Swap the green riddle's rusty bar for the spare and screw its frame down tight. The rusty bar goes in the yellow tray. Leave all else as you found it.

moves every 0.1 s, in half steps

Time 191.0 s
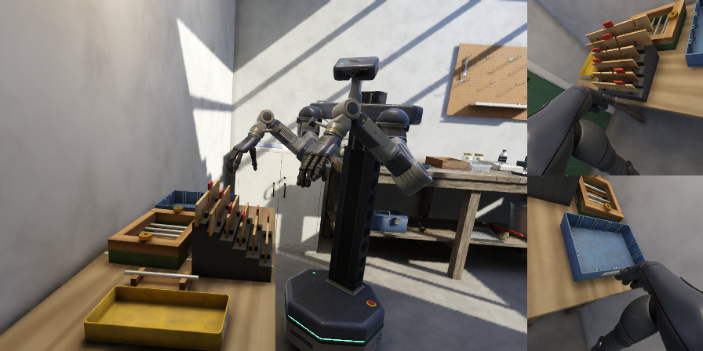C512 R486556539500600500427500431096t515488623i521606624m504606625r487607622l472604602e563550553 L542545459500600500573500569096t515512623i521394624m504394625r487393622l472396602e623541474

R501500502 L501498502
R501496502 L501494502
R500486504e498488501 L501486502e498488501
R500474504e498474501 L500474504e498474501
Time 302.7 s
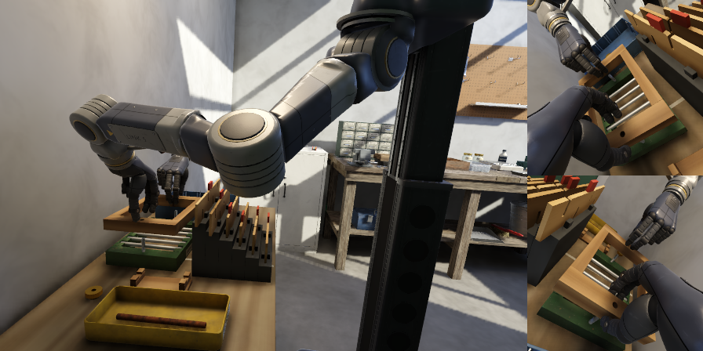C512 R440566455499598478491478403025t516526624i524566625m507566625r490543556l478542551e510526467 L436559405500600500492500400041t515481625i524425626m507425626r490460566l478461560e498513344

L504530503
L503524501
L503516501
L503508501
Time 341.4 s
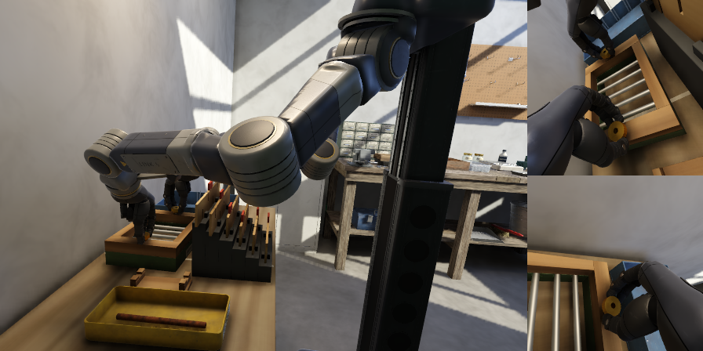C512 R441572455500600499428501570021t515530624i524566625m506565625r490543556l478542551e541526439 L436572405499600500501500400022t516471624i524435625m505434625r490457556l478458551e502514342

R500498500500596500500 L498498501500596500500t497488497i499508498m501507497
R501498502502584499500 L498496501499584498500e424456569
R499498503502552499500 L499496503499552498500
R500498504500520500500 L499496503500518500500
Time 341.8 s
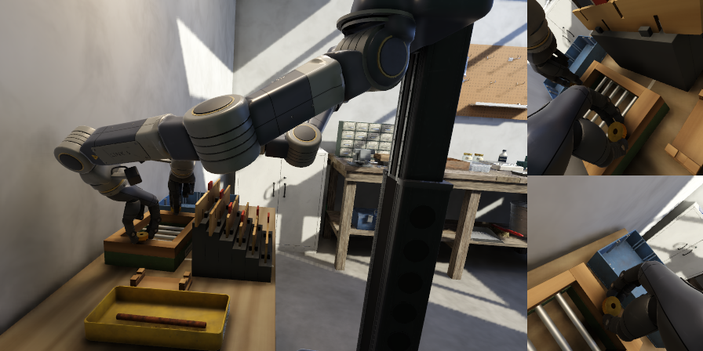C512 R440572455500600500471500596021t514529624i524565625m506565626r490543556l478542551e528517437 L435573405500600500453500412022t515472624i524436625m507434625r490457556l478458551e489507353

hold
R504498503
Lt499490497i499505499m500507498
Lt500490497
L502496504
R504500505
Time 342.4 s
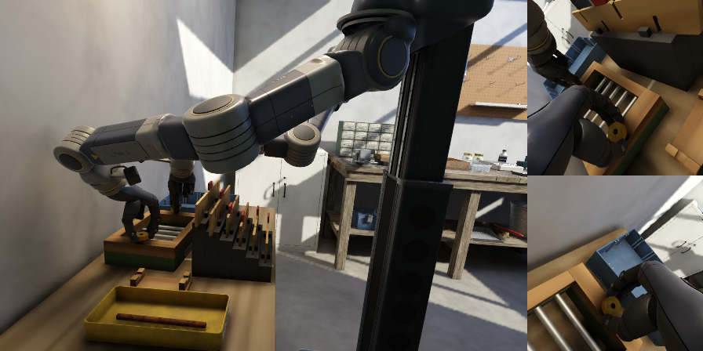C512 R440572455500600500471500596021t515529624i524566625m506565625r490543556l478542551e528517437 L435572405500600500453500412022t514472624i524436625m507434625r490457556l478458551e488507354

L504496503
hold
hold
R502498504t501508498i499496499m500497499 L500496504t500494499i500503499m500503499
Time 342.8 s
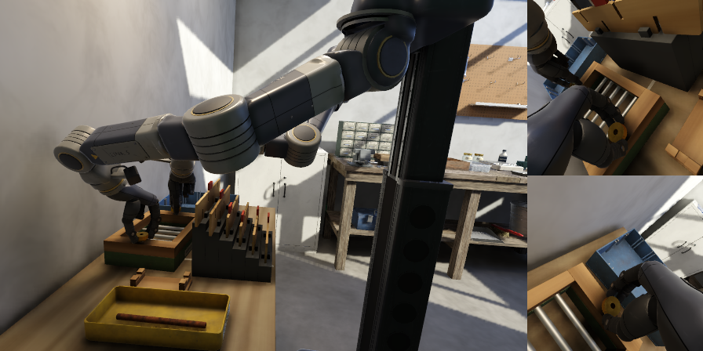C512 R440572455500600500471500596021t515529624i524566625m506565625r490543556l478542551e528517437 L435572405500600500453500412022t514472624i524436625m507434625r490457556l478458551e488507354

R502498504499494498500t500501500i500499500m500499500 L499496503500494500500t500499500i500501500m500501500
R501500502499464498500t500499500i500501500m500501500 L499496503500464500500t500501500i500498500m500499500
R503500501498432501500t500498500i500503500m500503500e554534501 L501498502500432500500t500502500i500497500m500497500
R504500500498412501500t500497500i500505500m500504500 L504498498500414500500t500503500i500496500m500496500
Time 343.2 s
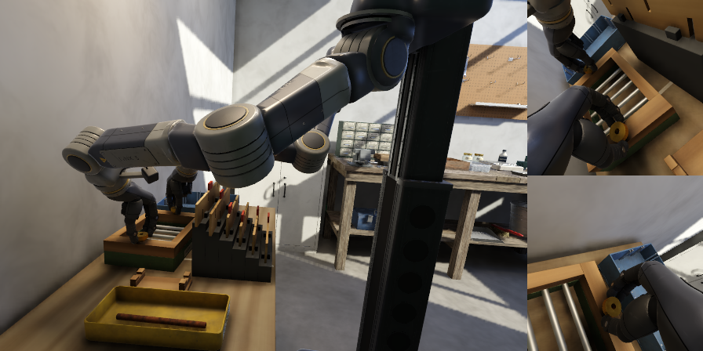C512 R440572455501600499440501580027t515526625i524568625m506567626r490543556l478542551e534521437 L435572405500600500486500401027t514475624i524433626m507432626r490457556l478458551e494510348

R504500500500406500500t500497500m500504500 L506498499498406501500t500503500m500496500e572530442
R504498503501406502500t500497500m500503500 L504498503500404500500t500501500
R500498504501408502500i499500500r500499502l500499501 L503500505500408500500e565538478
R500498504501410502500i500499500 L502500504500412500500i500498500r500501502l500501501
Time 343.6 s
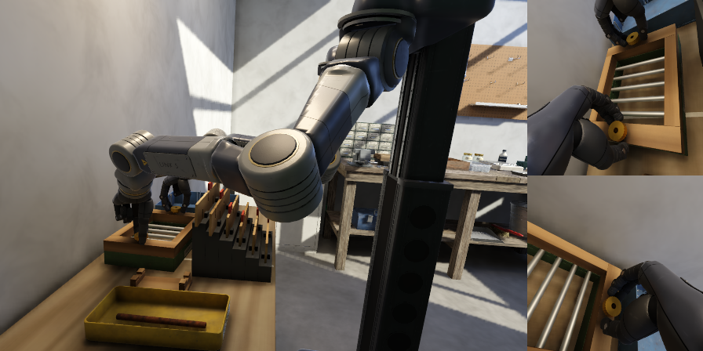C512 R440572455500600500402500522033t515523625i524571625m506571626r490543557l478541551e543530442 L435572405500600499554499416031t514476624i524431626m507429626r490457556l478458551e509518338

R502500504498412501500i500499500r500498506l501498505 L502498504500412500500r500502504l500502504
R503500501497410499500i500501500r500499504l501499504 L504498503500412500500t501501500r500501503l500501503e537548522
R503500501500408500500i500501500r501497504l501499506 L503498501500410500500r500502506l501501505
R503500501500406500500r500498503e438498533 L500500500500404500500r500501505
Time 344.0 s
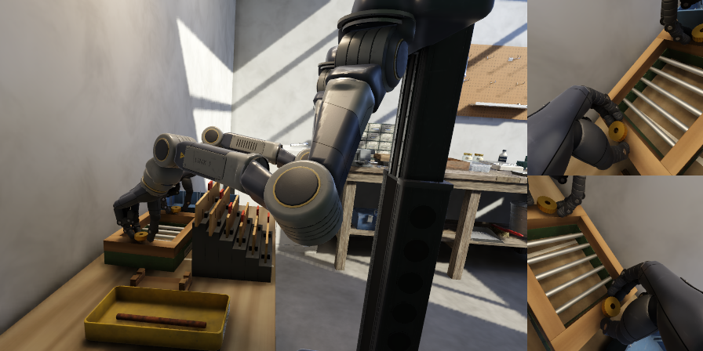C512 R440572455500600501407500463033t515523625i524571625m506571626r490541561l479540556e538535452 L436572405500600500591500460033t515477624i524429626m507429626r490459560l478460555e518528343

R503500501499402498500r500499503l500499503 L501500502498400501500m499500500r500501505l500500503
R503500501497396499500 L503500501497398499500r500500502l500500502e477530573
R504500503497396499500r500500502l500500501 L502502499497396499500r500500502
R501498502500396500500r500501502e406456540 L502502499497394499500e439498573
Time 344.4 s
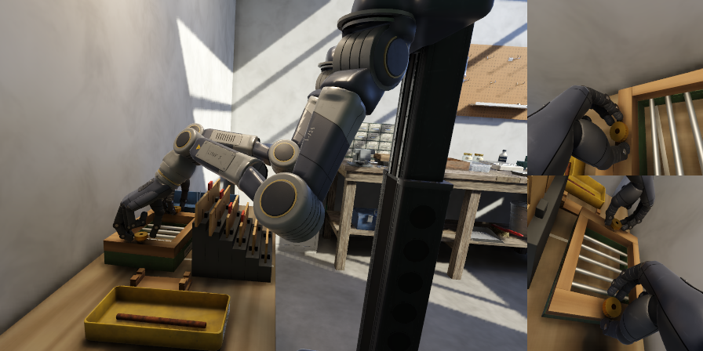C512 R440572455500600500467500405033t515523625i524571625m506571626r490539565l478539559e520530459 L435572406500600501590500543033t515477624i524429626m506429626r490460565l478460558e515535358

R501498502500396500500 L503502501497394499500l501500501
R503498501500396500500 L503500501497396499500
R504498503500404500500 L505498502499404498500e437472574
R501498502500420500500 L505498502499418498500l500501501
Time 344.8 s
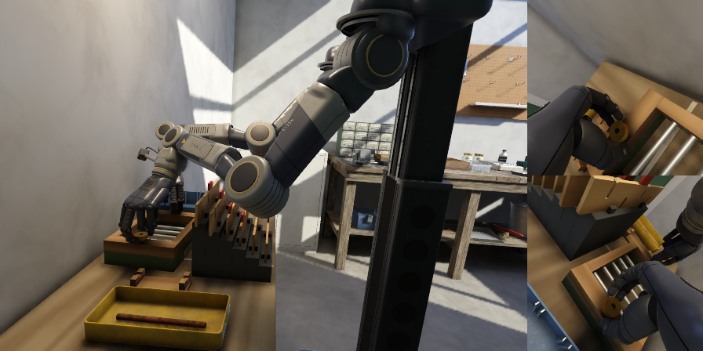C512 R440572455500600500534500406033t515523625i524571625m506571626r490540566l478539559e502518469 L435572406499600500543500590033t515477624i524429626m506429626r490460566l479460559e502532374

R503498501500454500500 L503498501499452498500
R506498499498484501500
R506498499 L504498500500498500500
hold
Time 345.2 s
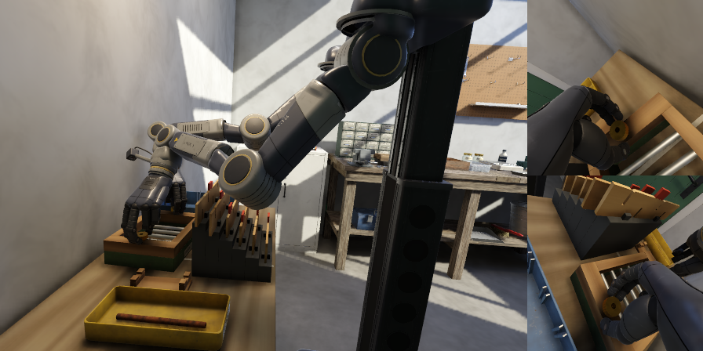C512 R440572455500600500553500415033t515523625i524571625m506571626r490540566l478539559e497513472 L435572406500600500523500597033t515477624i524429626m506429626r490460566l478461560e498529379

hold
hold
hold
R504498498 L501498497
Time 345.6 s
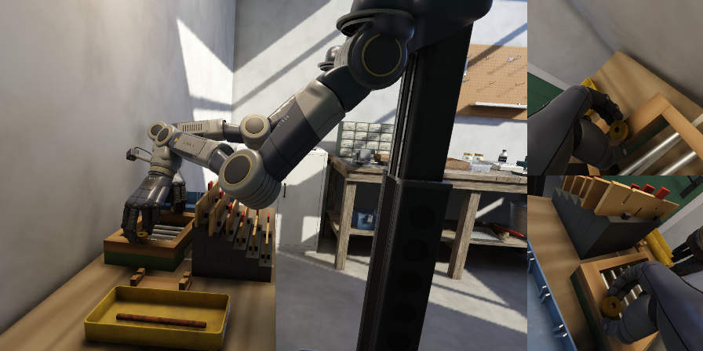C512 R440572455500600500553500415033t515523625i524571625m506571626r490540566l478539559e497513473 L435572406500600500523500597033t515477624i524429626m506429626r490460566l478461560e498529379

hold
hold
L502500499
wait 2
Rt500506500i500495500m500494500 Lt500496500i499506500m500506500
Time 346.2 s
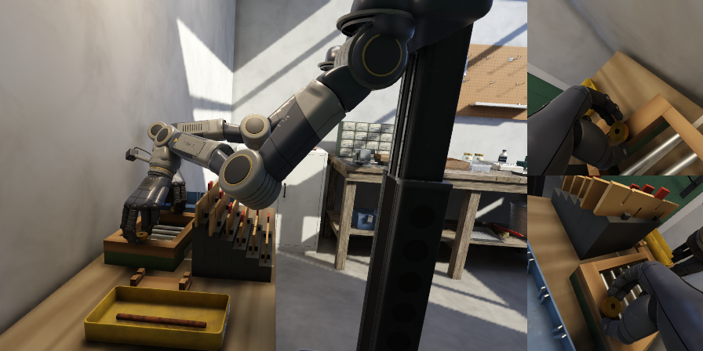C512 R440572455500600500553500415033t515523625i524571625m506571626r490540566l478539559e497513472 L435572405500600500523500597033t515477624i524429626m506429626r490460566l478461560e498529379

R503498501502502499500
Rt500506500i500495500m500494500 L503498501500502500500t500496500i500506499m500506499
R503498501500502500500t500501500i500495500 Lt500496500m500505499
Rt500504499i499498500m500497499 Lt500499500m500501500
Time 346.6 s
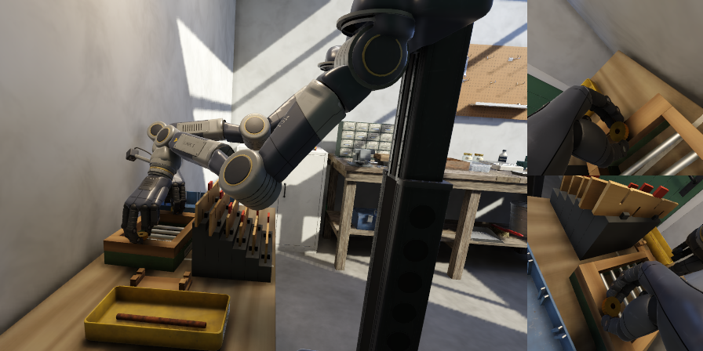C512 R440572455500600500552500415024t515527625i524567626m506566626r490540566l478539559e497513472 L435572405500600500524500597024t515474624i524434626m506435625r490460566l478461560e498530379

R504498500500506500500t501510497i499496499m500495498r500500498l501500498 L503498501500508500500t500494498i499504499m500503499r500500499l500500499
R503500501500536500500t501516496i499494498m500493497r500500497 L503498501500536500500t501490497i499506499m500504498r500500497l501500497
R503498501500568500500t502515496r500500497l501500497e550550465 L503500501500568500500
R506498499500588500500t502515496i499493498m499492497r500500497 L504498500501588502500m500504498r500500497l501499497e548520433
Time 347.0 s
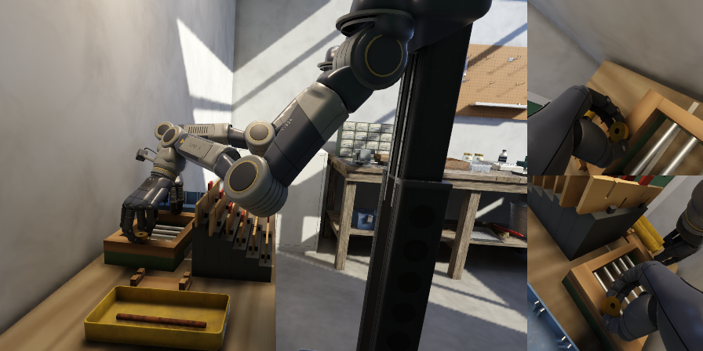C512 R440572455500600500527500404022t515529624i524566625m507565626r490540563l479539557e503520468 L435572405501600500549500587022t516472624i524435625m506436625r490460564l479461557e503532373

R506500499500600500500r500500497l501500498 L504498500501598502500r500500497l501499497
R504498500500602500500r500500497l500500498 L504500500500604500500t500492498i499506498e562514429
R504498498500602500500 L504498500500604500500t499490498i499507498m500505499r500500497l500500498
R504500498500604500500i499493498r500500497l500500498e588536461 L504498500500604500500t499489498i498508498l500500498e547494431
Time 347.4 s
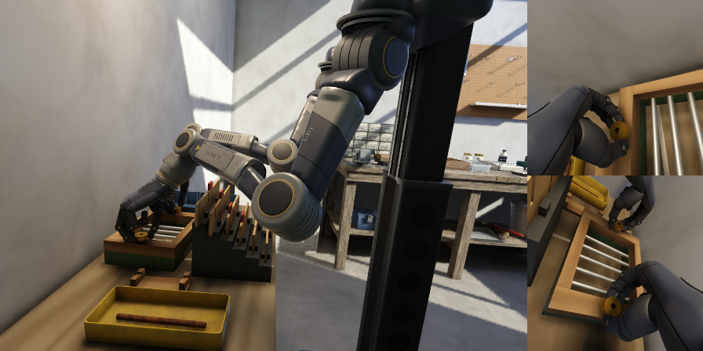C512 R440572455501600500453500412022t514528624i524565625m506565625r490540560l479539555e521531459 L435572405500600500596500528022t516472624i524435625m506436625r490460560l479460554e516535357

R504498498501604502500 L504498500500604500500t499488497i498509498m500507498r500499497l500500498
R504498498503600501500r500501498l500501498e580516467 L504500500500602500500t500488497l500499498e506458429
R504500498500598500500 L504500500502598499500r500499498
R502500499500594500500 L504500500502592499500r499499498
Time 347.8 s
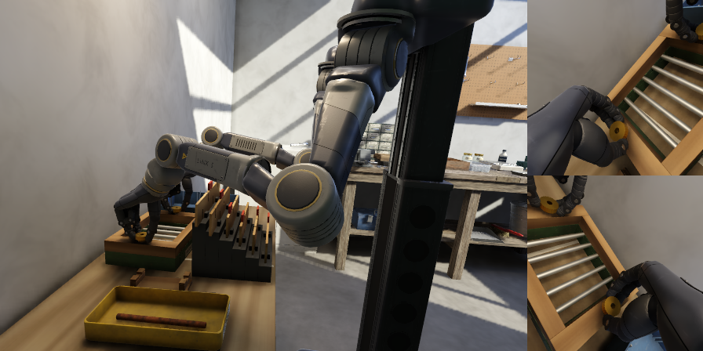C512 R441572455501600500405501470021t514529624i524565625m505565625r490541558l479540552e539535452 L436572405500600499588500453021t515471624i524435626m506436625r490459557l479459552e518527342

R501498497501588502500r500501499l500501499e531478452 L502500499501588497500
R501498497503588501500 L502500499499588498500r500499499l500499499
R501500497502588499500 L502500499500588500500
R501500497502590499500t503515496r499501499l500501499 L502500499501590497500
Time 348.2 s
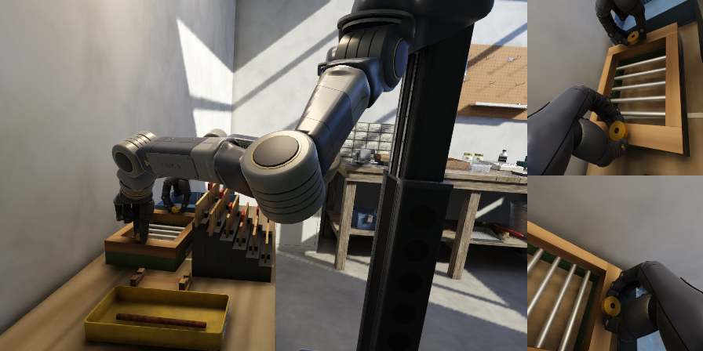C512 R441572455500600499407501537021t514529624i524565625m505564625r490541557l478541552e543529442 L436572405499600499540500409021t515471624i524435626m506436625r490458556l478458551e509518338

R501500497502594499500 L502498499501596497500
R499498498500596500500 L503498501499598498500
R499498498500590500500 L503498501499592498500e422458563
R499498498502578499500 L503498501501578497500
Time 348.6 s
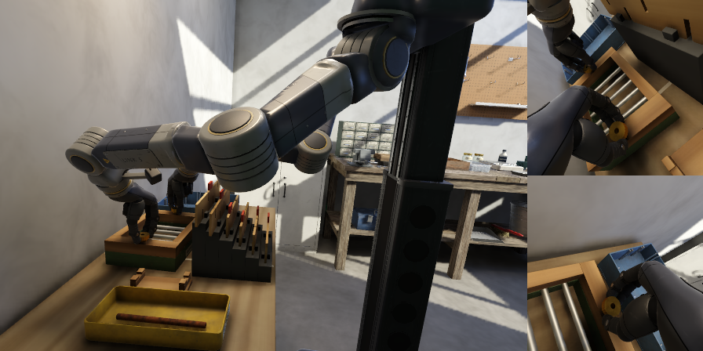C512 R441573455500600499453501588021t514528624i524565625m505564625r490542556l478542551e533520436 L436572405499600500471500404021t515471624i524435626m506436625r490458556l478458551e493510349

R500496500502546499500 L503498501499546498500
hold
L504496500500502500500
hold
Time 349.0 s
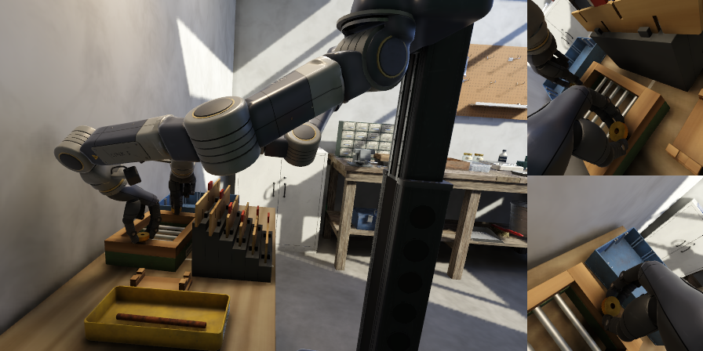C512 R441572455500600500472500596021t514528624i524565625m505564625r490542556l478542551e528517436 L436572405499600500452500412021t515471624i524435626m506436626r490458556l478458551e489508354

Rt503513496m501495498r500501499
Rt503511498i499495499m501496499 L503498501t502489497r499499500
Rt501505499i499498499m500498499 Lt501495499i500504499m500503499
R500498500t499500500i500501500m499500500r500499501 L503498501497498499500t499500500i500499500m500499500r500501500
R500500500500476500500t500499500i500502500m499501500 L503498501497476499500t500501500i500498500m500498500r501501500
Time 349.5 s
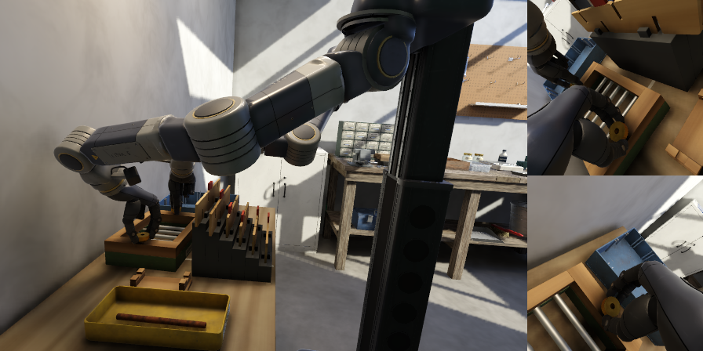C512 R441572455500600500471500596023t514527625i524566625m505565626r490543556l478542551e527517436 L436572405500600500452500412023t515472624i524435626m506435626r490458556l478458551e489508354

R503500501500442500500t500498500i500503500m500503500e548528499 L503498501500444500500t500503500i500497500m500497500e542522454
R504500500498420501500t501497500i500504500m500504500 L504498500500418500500t500504500i500497500m500497500
R505498502498408501500t500496500m500505500r500499502l500499502 L504498500500406500500t500504500i499495500m500495500r500501502l500501502
R504498505500404500500m501503499l500499503 L504498503500404500500r499501503l500501503e571530453
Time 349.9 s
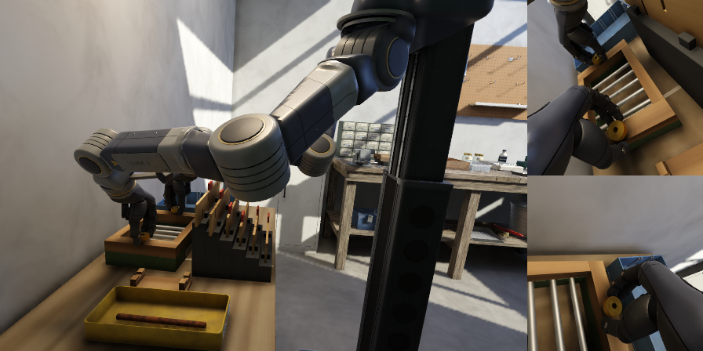C512 R441572454501600499425501566031t515524625i524570625m505569626r490541557l478542551e540524438 L436573404500600499506499400031t514476624i524430626m506430626r491459557l478459551e501515343

R503498505501406502500r500499506l501498506 L503498505500408500500t501501500i500499499m500498499r499501507l501502506e566534471
R502500504501410502500t501500500m501501500r500499504l501499504 L503498505500410500500m500500499l500500504e563546493
R501500502500412500500l500500503 L502498504500410500500l500500502
R501500502500412500500r500500502l500500502 L501498502501412502500r500500502l500500502
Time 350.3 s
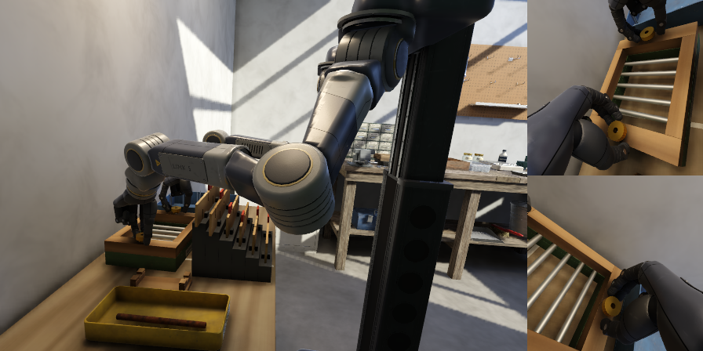C512 R440572455500600500400500504033t515523625i524571625m506571625r490540562l478540557e543532445 L436573405501600500569499427033t515477624i524429625m506429625r490460563l478460556e515523339

R503500501497408499500r500500502 L501498502501410502500r500500502
R503500501497402499500r500500502 L501498502500404500500r500500502
R503502501499398498500r500500502l501500501e426490535 L501500502497400499500l500500501
R503502501499398498500r500500502 L501500502497396499500r500500501
